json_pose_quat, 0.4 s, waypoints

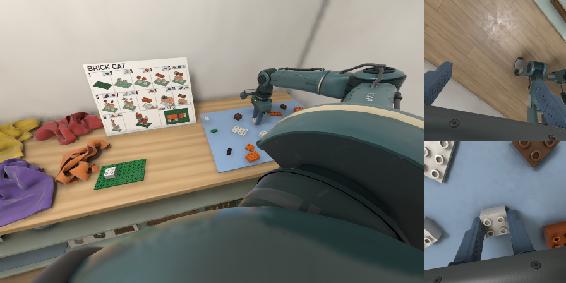R 343 -607 28, 0 -1 -100, 84 -55 0, 31. L 336 469 225, 0 0 -100, 0 -100 0, 110. Base. Head -44 46. Camera 87 -56 464, 50 -48 -72, -69 -72 0
{"right": {"position": [0.343, -0.607, 0.028], "rotation": [0.002, 0.880, 0.476, -0.003], "gripper": 0.031}, "left": {"position": [0.336, 0.469, 0.225], "rotation": [0.000, -1.000, 0.000, 0.000], "gripper": 0.110}, "base": [0.000, 0.000, 0.000], "head": [-0.767, 0.806]}

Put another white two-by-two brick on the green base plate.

{"right": {"position": [0.343, -0.607, 0.042], "rotation": [0.001, 0.880, 0.476, -0.005], "gripper": 0.000}, "head": [-0.765, 0.806]}
